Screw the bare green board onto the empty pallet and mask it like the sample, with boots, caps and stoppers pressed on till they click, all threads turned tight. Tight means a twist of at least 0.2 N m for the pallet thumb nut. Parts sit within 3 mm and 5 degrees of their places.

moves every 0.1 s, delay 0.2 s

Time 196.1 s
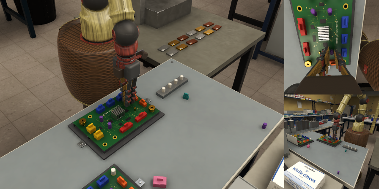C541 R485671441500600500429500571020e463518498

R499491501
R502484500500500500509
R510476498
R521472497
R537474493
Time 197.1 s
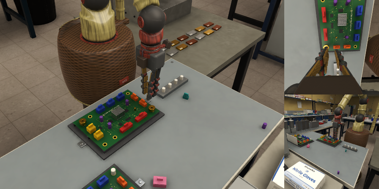C541 R508658436499600500429499571025e469515502

R562499489
R562499488
R562499487
R562500488
R562499488
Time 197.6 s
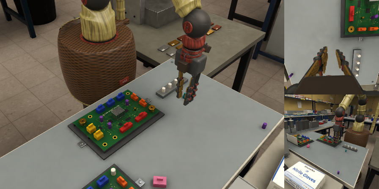C541 R540658430499600500429499571029e485523494

R562499488
R562499487
R561500487
R561500487
R561500487
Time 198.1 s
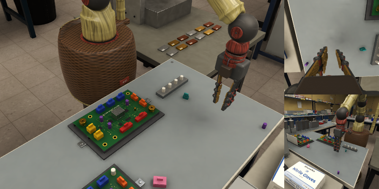C541 R572658424499600500430499571029e504535487

R561502488
R557506488
R548514490
R535519492
R520520496
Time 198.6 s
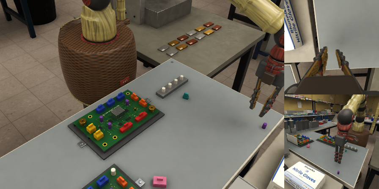C541 R603660418499600500429499571029e523556481

R508515498
R500507499
hold
hold
hold
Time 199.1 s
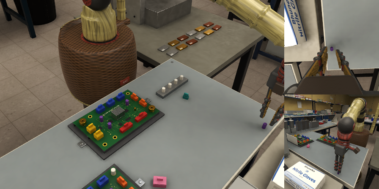C541 R611668417499600500429499571029e530570478

hold
hold
R497498500
R496498500
R496498500
hold
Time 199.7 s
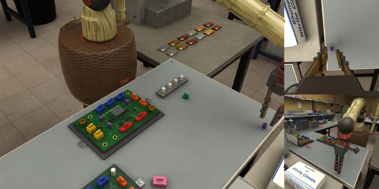C541 R611668416500600500429500571029e530570478

hold
R499503501
R499508501
R499514501
R498515501500500500478
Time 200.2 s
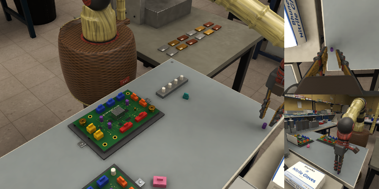C541 R611669416500600500429500571029e530570478

R498514501
R498509500500500499471
R498504500
hold
R498498501
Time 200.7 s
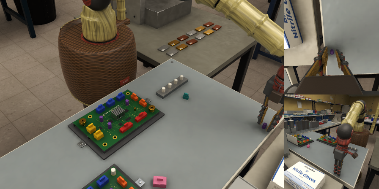C541 R611676416500600500429500571028e531574477

hold
hold
hold
hold
R498497500
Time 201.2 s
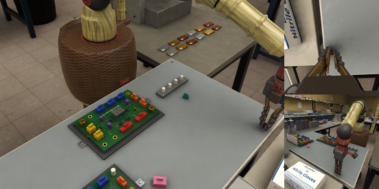C541 R611676416500600500429500571011e531574477

R498490500
R497481501
R492468502
R483461503
R469461504
